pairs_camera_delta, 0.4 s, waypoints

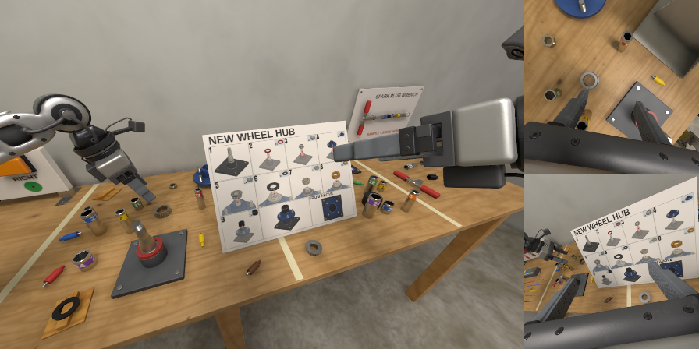R 153 -30 251, -54 3 84, 84 -5 54, 110. L -301 38 448, 22 70 68, 68 39 -62, 71. Base. Camera 1273, 0 -84 -54

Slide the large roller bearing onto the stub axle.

R: position x=+0 y=+0 z=+0 rotation rx=+0.0 ry=-0.1 rz=+0.0 | L: position x=-22 y=+22 z=+83 rotation rx=-12.0 ry=-10.0 rz=+8.7 | base forward=+0 left=+0 turn_left=+0.0
